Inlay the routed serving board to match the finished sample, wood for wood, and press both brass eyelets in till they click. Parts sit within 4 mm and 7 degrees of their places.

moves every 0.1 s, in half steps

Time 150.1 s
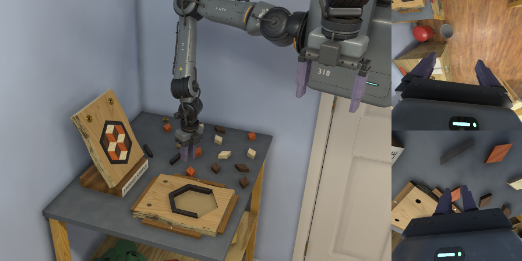C530 R495734605497600504576500565028e498600639 L565594444500600500583500444094e631536485

R403500578493524496500e514476516
R399500571493524496500e509488511
R396500572497524497500
R397500568496524499500
R410502560498520499500
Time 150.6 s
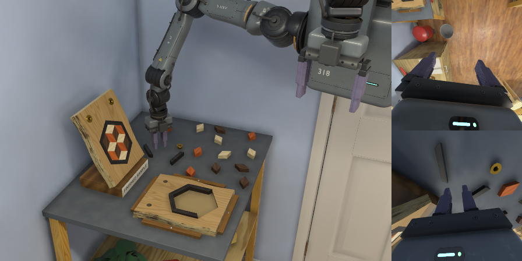C530 R467734625500600500589500546028e500597641 L565594444500600500583500444094e631536485

R427502552500516500500
R449504533500512500500
R469506520
R487506509502502501500
hold
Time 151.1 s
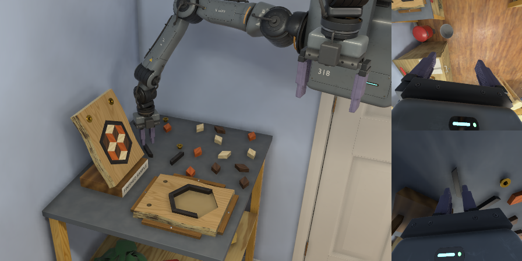C530 R457735631500600500592500539028e498602639 L565594444500600500583500444094e631536485

hold
hold
hold
R499514502
R499526502500502500500
R502534501
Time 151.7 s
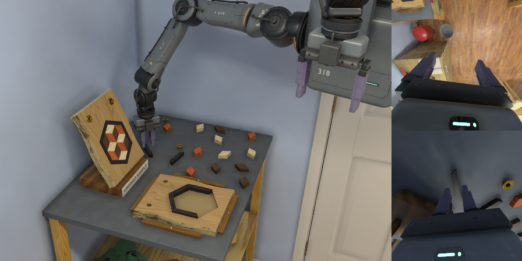C530 R457739632500600500592500539028e497604638 L565594444500600500583500444094e631536485

R500534500
R500528500
R500520500499500502472
hold
R500502500500500500500
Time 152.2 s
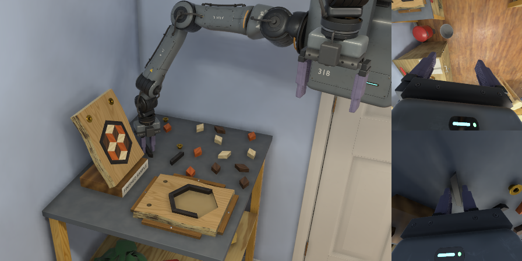C530 R457744632500600500592500539027e496609635 L565594444500600500583500444094e631536485

R500500500
hold
hold
R500498500
R501484498
R504466493
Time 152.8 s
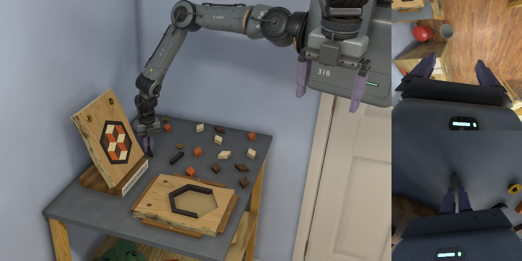C530 R458743632500600500592500539014e496608636 L565594444500600500583500444094e631536485

R521448471500502500500
R543440446500504500500
R560452421500506500500
R570472410501508498500
R576490401499508498500
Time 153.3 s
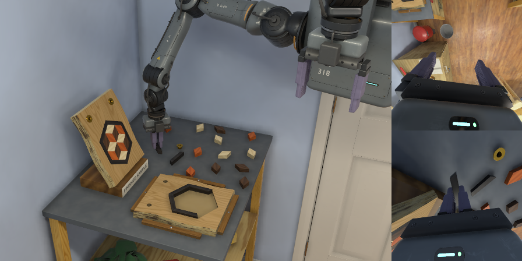C530 R470730616500600500594500534014e500597641 L565594444500600500583500444094e631536485

R576498401498506499500
R576500401500506500500
R576500401501508498500
R576502401501508498500
R576502401500508500500
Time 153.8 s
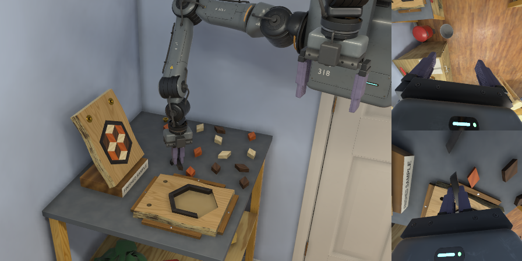C530 R491730588500600500596500528014e497603636 L565594444500600500583500444094e631536485

R575500399500506500500
R576500401500506500500
R574500403500508500500e476564433
R573500404500508500500
R562500416500506500500
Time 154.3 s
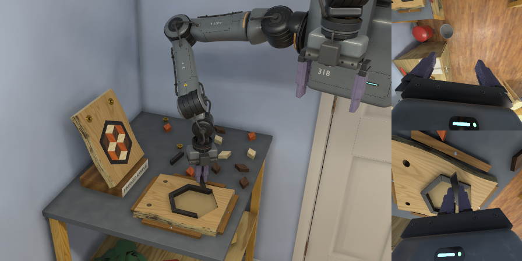C530 R512730561500600500598500521014e490620620 L565594444500600500583500444094e630536485

R552502434
R536500454500504500500
R520500473
R510500488
hold
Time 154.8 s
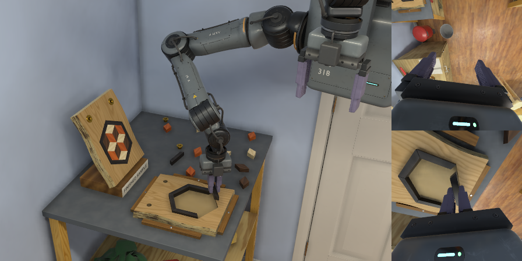C530 R520730550500600500598500518014e489629609 L565594444500600500583500444094e631536485

hold
hold
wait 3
R501506502
R501514504
R501520504
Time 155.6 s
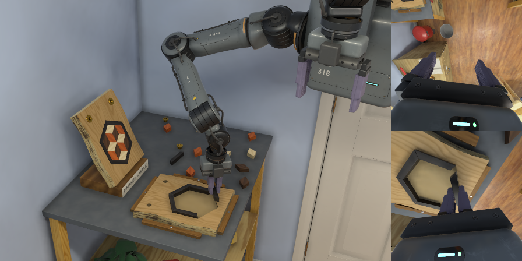C530 R521732550500600500598500518014e489630609 L565594444500600500583500444094e631536485

R500522506
R499522504
R499518502
R500512500
R499510502
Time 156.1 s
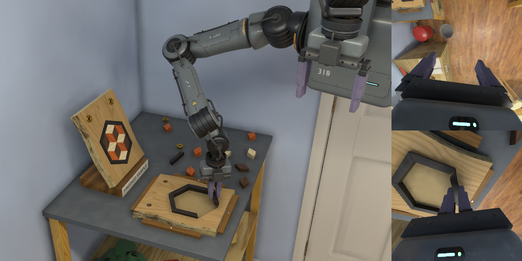C530 R521737551500600500598500518014e490631609 L565594444500600500583500444094e631536485

R497508503
R495506505
R495508505
R499512502
R504512501
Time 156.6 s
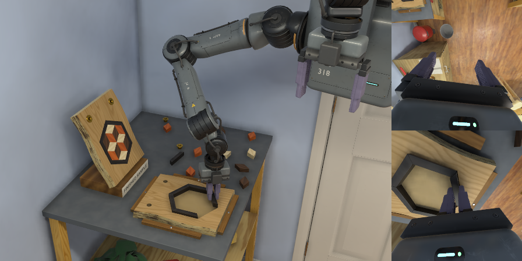C530 R520740552500600500598500518014e490632609 L565594444500600500583500444094e631536485

R504510501500500500510
R501506502500500500506
hold
hold
hold
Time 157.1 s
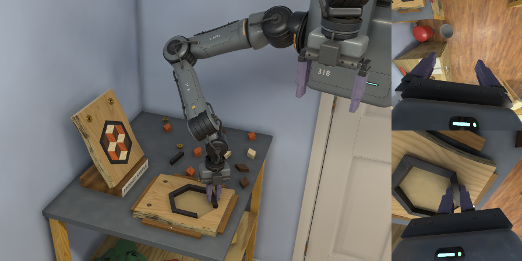C530 R520741552500600500598500518020e491633609 L565594444500600500583500444094e631536485

hold
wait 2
R498486499
R494472500
R477454508500498500500
R463442514500496500500
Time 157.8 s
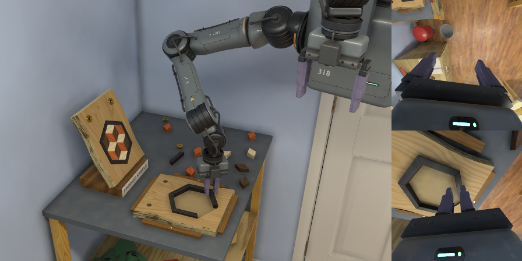C530 R517733553500600500598500520020e490629612 L565594444500600500583500444094e631536485

R449454519500494500500
R447478518501492498500
R459492513
R474498509500498500500
R488500505
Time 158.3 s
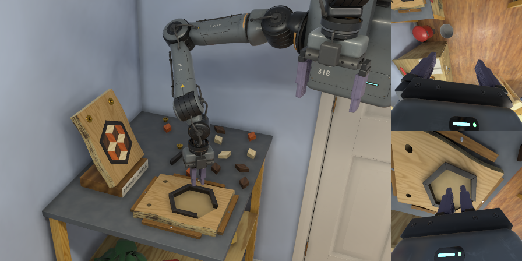C530 R506728557500600500597500524020e490621619 L565594444500600500583500444094e631536485

hold
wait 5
R502500501
hold
hold
hold
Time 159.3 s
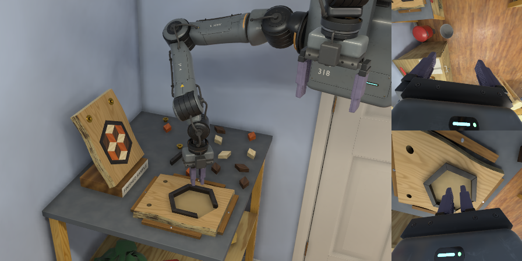C530 R506728557500600500597500524020e490621619 L565594444500600500583500444094e631536485

B501501498
B505505490
B512511479
B518516467
B523521457
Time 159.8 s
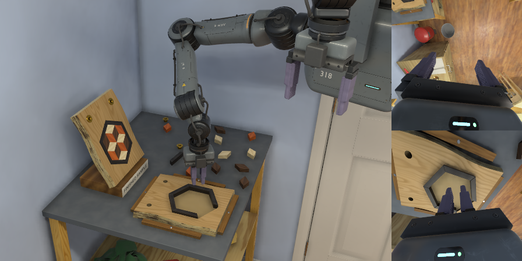C530 R507728559500600500599500516020e494621621 L557594441500600500578500438094e627536479

B528525448
B533529440
B537532434
B540534429
B541535425
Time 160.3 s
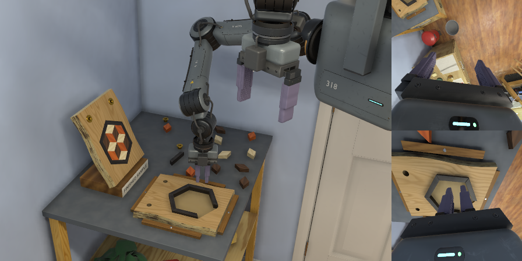C530 R511728561500600500600500492020e513621625 L530594435500600500561500420094e608536456

B542535423
B543535423
B542535424
B540534428
B537532433
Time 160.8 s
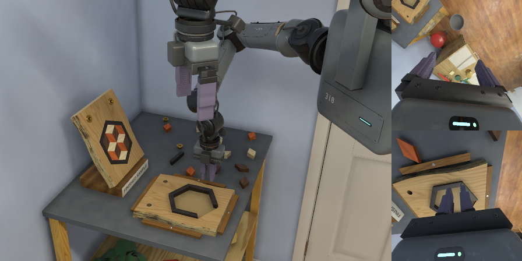C530 R516728564500600500593500464020e536621624 L499594437500600500535500406094e579536435

B533529440
B528525448
B523520457
B518516467
B512511477
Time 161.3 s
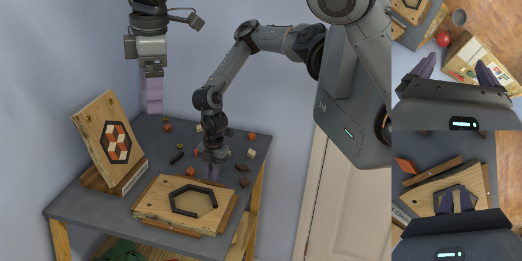C530 R519728565500600500586500448020e550621620 L480594443500600500519500402094e557536427

B506506488
hold
hold
hold
hold
R499500502500500500508
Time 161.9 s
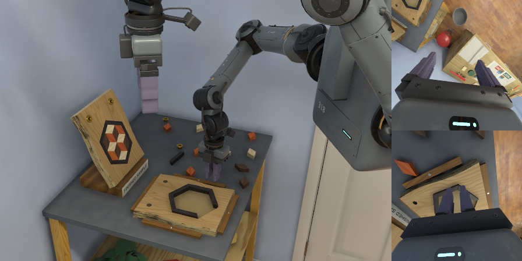C530 R520728565500600500585500447020e552621620 L479594444500600500518500402094e555536426

R492502512
R483502529
R468504553
R453508576
R444510592
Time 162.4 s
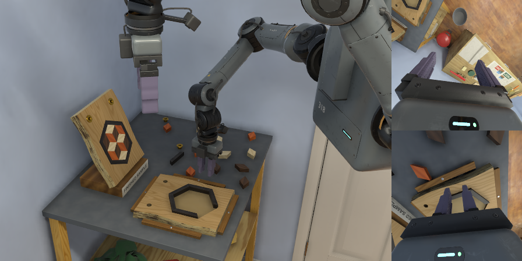C530 R513729576500600500585500447028e554618621 L479594444500600500518500402094e555536426

R443510598
R440510601
R438508601
R440508599
R443510596
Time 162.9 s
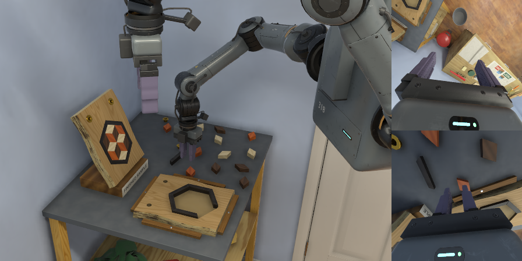C530 R496732604501600500585499447028e553619620 L479594444500600500518500402094e555536426

R450510581
R461508564
R475508543
R487510525502498501500
R493508510
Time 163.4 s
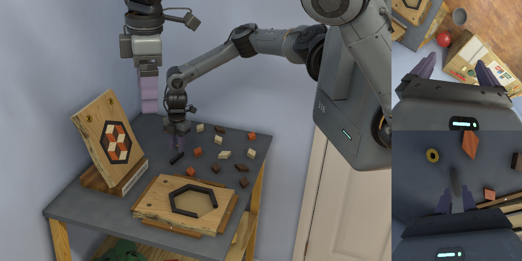C530 R487735619500600500585500448028e547623617 L479594444500600500518500402094e555536426

R497502503
hold
hold
hold
R500514500
R500528500
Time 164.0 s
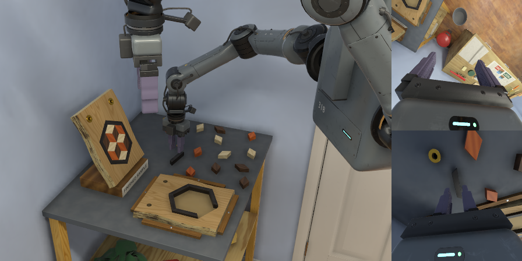C530 R487736620500600500585500448028e547624616 L479594444500600500518500402094e555536426

R501534498
R500534500
R500528500e488510490
R500520500500502500472
hold
